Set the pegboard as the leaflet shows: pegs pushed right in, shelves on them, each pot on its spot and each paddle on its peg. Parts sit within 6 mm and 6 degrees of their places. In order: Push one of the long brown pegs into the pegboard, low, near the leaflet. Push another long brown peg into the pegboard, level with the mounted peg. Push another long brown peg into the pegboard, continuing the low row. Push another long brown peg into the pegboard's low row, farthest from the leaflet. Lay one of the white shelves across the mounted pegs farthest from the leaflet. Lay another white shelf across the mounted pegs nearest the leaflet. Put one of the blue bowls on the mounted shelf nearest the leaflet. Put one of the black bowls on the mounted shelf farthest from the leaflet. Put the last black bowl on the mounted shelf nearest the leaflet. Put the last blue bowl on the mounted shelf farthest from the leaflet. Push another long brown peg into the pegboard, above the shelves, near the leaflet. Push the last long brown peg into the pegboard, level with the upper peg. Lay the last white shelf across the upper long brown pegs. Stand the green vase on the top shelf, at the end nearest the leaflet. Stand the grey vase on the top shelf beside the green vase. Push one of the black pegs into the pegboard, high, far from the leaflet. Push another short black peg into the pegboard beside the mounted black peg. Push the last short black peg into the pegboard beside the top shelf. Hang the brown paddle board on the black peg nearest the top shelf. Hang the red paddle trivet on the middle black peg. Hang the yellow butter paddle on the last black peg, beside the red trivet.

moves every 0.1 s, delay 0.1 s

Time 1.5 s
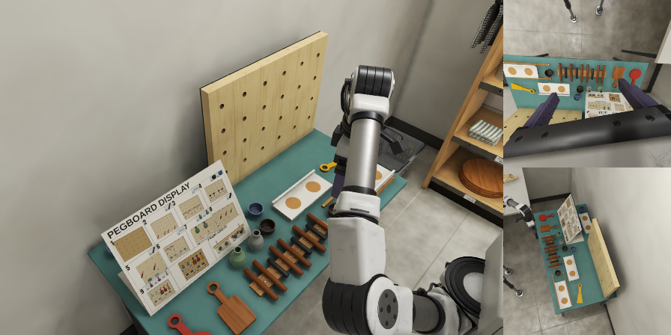C544 R555646385500600501453501412110e545632308

hold
R500497500
R500491500e500491500
R500483500e500482500
R500476500e500476500
R500472500e501476501
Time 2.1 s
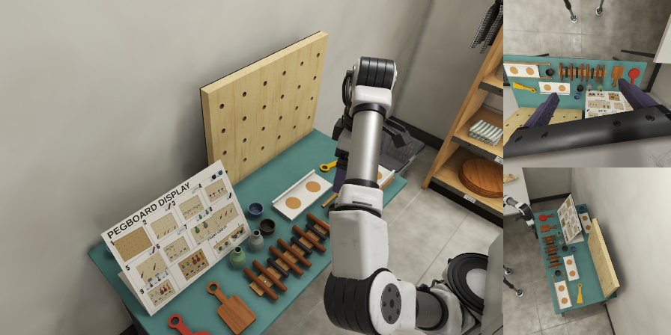C544 R555641385500600501453501412110e545628308

R500474500e501477501
R500478500e500479500
R500480500e499479500
R500484500e499480498
R500491500e499487498
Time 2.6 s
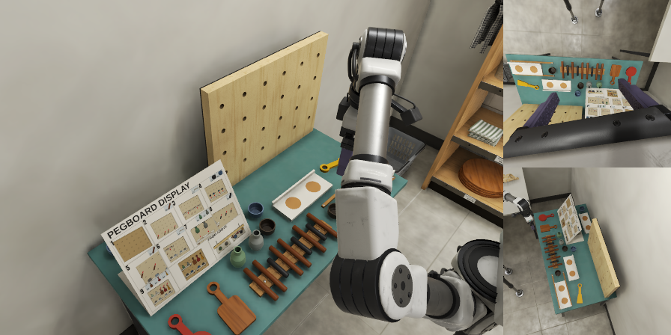C544 R555628385500600501453501412110e545616308

R500498500
hold
hold
hold
hold
hold
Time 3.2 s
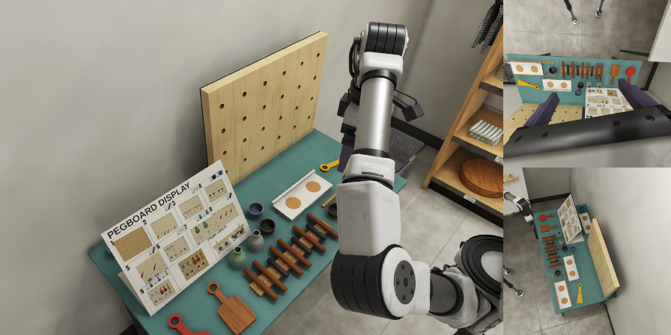C544 R555627385500600501453501412110e545613308

R501499501
R503498503502499499500
R505497504503499498500e496504503
R506497505503498497500e494506505
R508496507504498497500e493506506
R511495508505497496500e493506506
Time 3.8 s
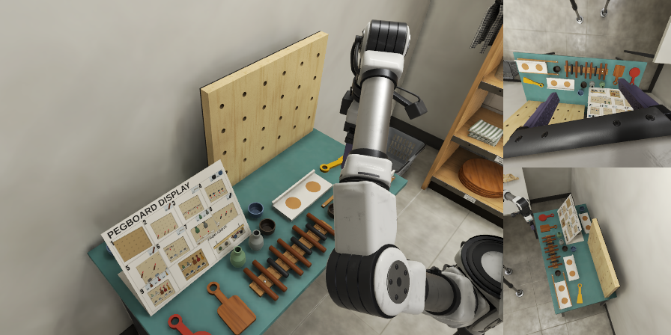C544 R557626387503600504455505411110e543614309

R513493508506497495500e492508508
R515492509506496493500e491510510
R516491510506496492500e490511511
R518490510507495491500e489512513
R519488510507495490500e489513514
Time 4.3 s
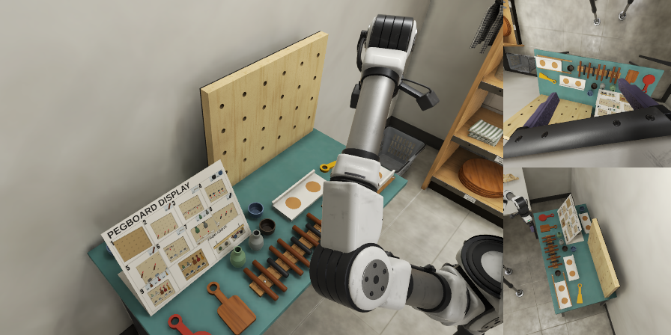C544 R565622392513598516462519410110e539619313

R521486509506495488500e489514516
R522484508506495486500e488516518
R523483507506494484500e487518520
R523481504504494482500e488520522
R524479502503494480500e489521524
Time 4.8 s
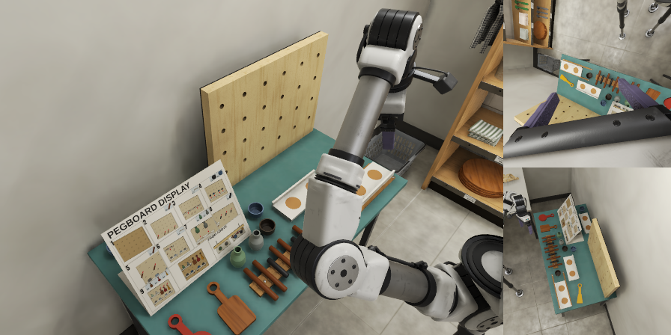C544 R576614396534590529478537410110e533626322

R523478500501495479500e489523526
R522476498500495477500e490523528
R519475495497496475500e491526530
R517474493495497474500e493528532
R514473490492498472500e495529533
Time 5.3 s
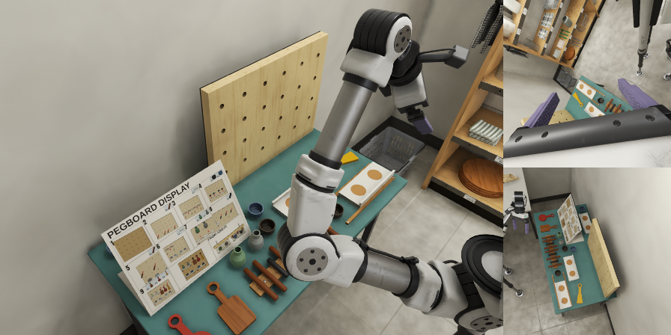C544 R587602395564570532503540408110e528638335

R510472488489500471500e498529537
R505472486486502471500e500531537
R499473485483504471500e503532539
R493475484480506471500e506534539
R487477485477508471500e509537539
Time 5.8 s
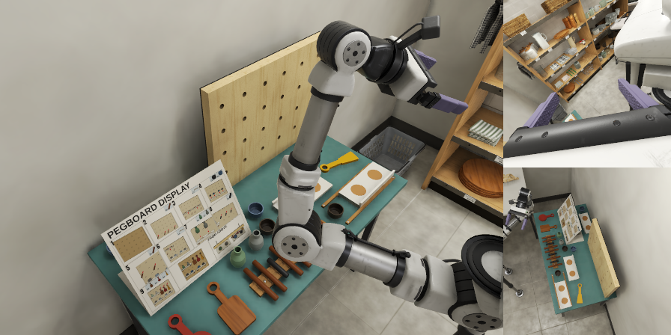C544 R589588388592535518515512402110e527653354

R481479486475511472500e513538540
R474482488472515473500
R468487491470518474500e520538539
R462491494468521476500e528539546
R457497500468525478500e532539544
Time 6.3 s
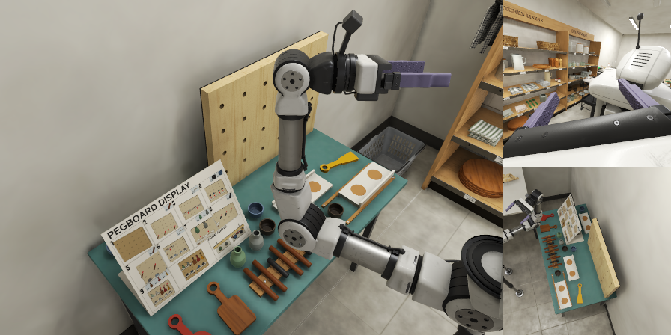C544 R576579381599488489485462409110e533671372

R452503505468529480500e533539536
R449508507469532482500e538538535
R448512508472534483500e543536534
R450514506479531483500e545528533
R457511497489523484500e545517531
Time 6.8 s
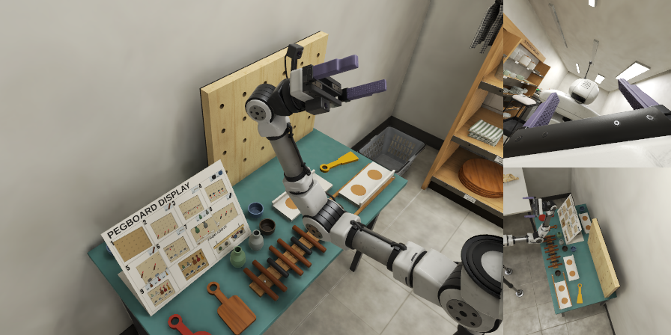C544 R551582384572443460430439462110e552691392

R466506485499512483500e541503529
R472502475506502482500e537492527
R473503470509496479500e535486525
R470508470510493476500e534483523
R464514471509493473500e535482521
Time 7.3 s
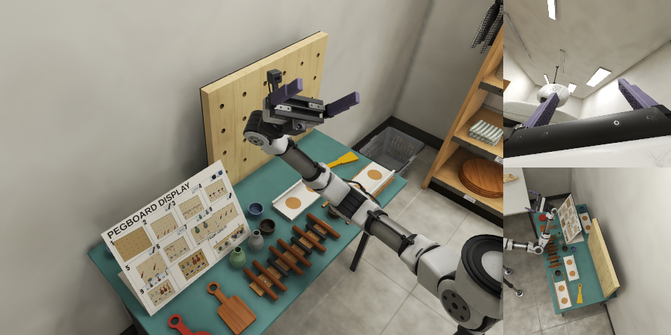C544 R534586375544426450411467470110e572692406

R452521469508497468500e534481519
R436531460508503463500e531479516
R424540452510510461500e522481511
R423544448512516465500e511485506
R430545450515519470500e500486502
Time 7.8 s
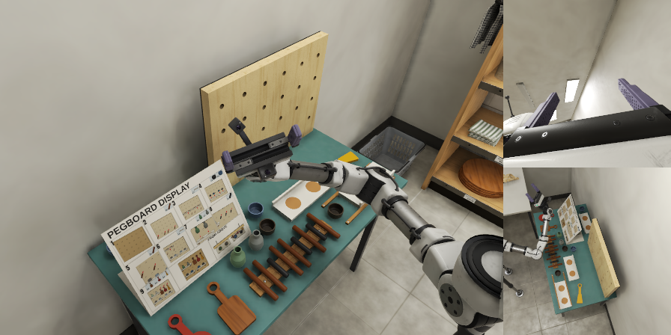C544 R503601355494422438408529473110e587683415

R438546454516519475500
R444548459517520478500
R450551465518520481500
R456552472519520483500
R462552478519520484500
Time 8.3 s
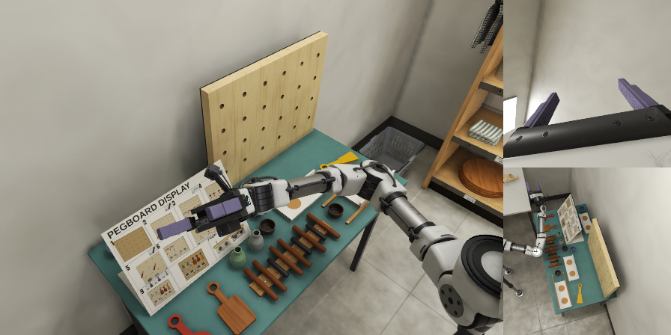C544 R474627334444454431426565516110e585678415

R466551485519520485500
R470549490518519487500
R474548495518519488500
R477546500517518488500
R481544504515518489500e487497495
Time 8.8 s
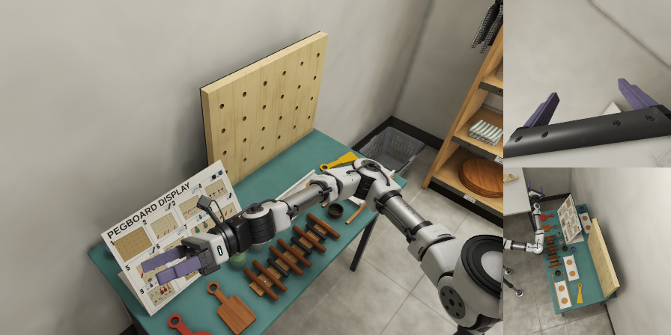C544 R458653328416492447456567559110e579675413

R484541506514517490500e486503494
R486539507514516490500e484506492
R489536509513516490500e484503492
R492533509512516491500e483504491
R495532509511515491500e483506490
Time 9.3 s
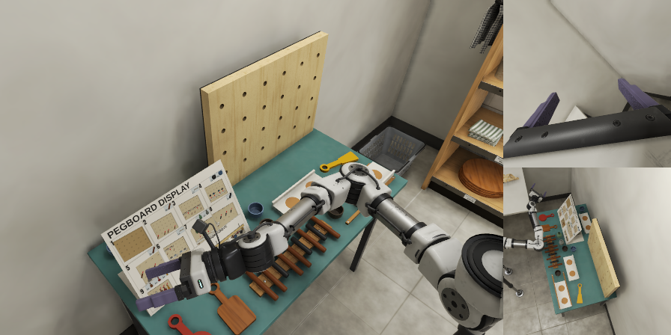C544 R450674331405518475488554583110e572675410

R497529509511514491500e483505490
R500527509511513492500e484506489
R503525509510513492500e485505490
R505522509510512492500e486504490
R506521508510511492500e487508490
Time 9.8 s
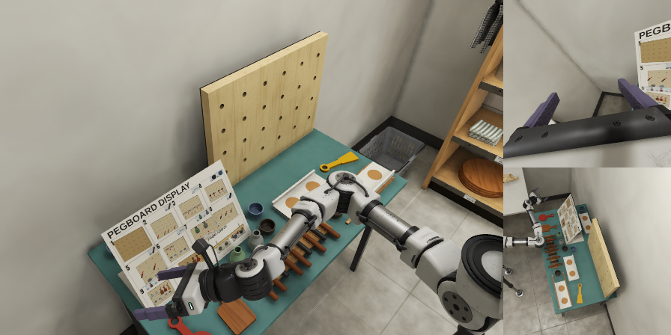C544 R450688336406535503516537592110e564678405

R507518507509510493500e487507489
R508516507508510494500e489505491
R509514506508509494500e489503491
R509512506507508494500e490503491
R509511505507508495500e491504492
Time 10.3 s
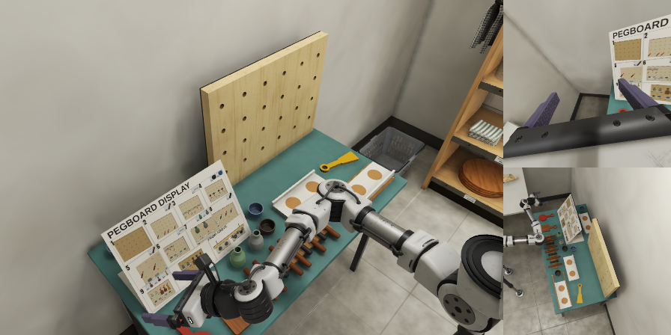C544 R454697340413543525535519592110e558681400

R509509505506507495500e491504491
R509508503506506495500e493503494
R509507503505506496500e493503493
R508506503504505497500e495503495
R506504502504504497500e495502495
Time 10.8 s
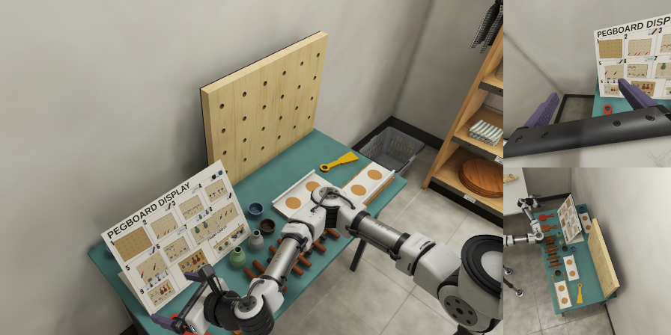C544 R459701342420546539547506588110e554683396

R505503502503503498500e496503495
R504502501502503499500
R504502501502502499500
hold
hold
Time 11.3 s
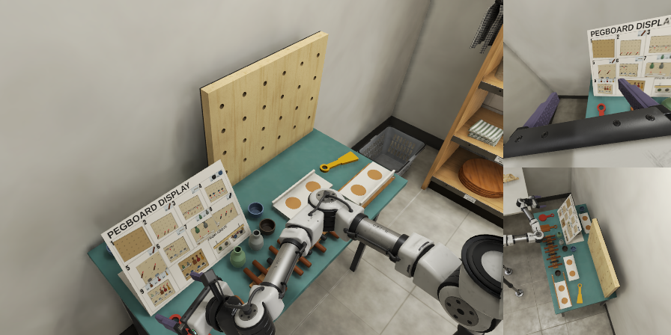C544 R461703343424547545551500586110e552684394

hold
B500498500
B499495500
B499490500
R501500501 B498485500
B498479500
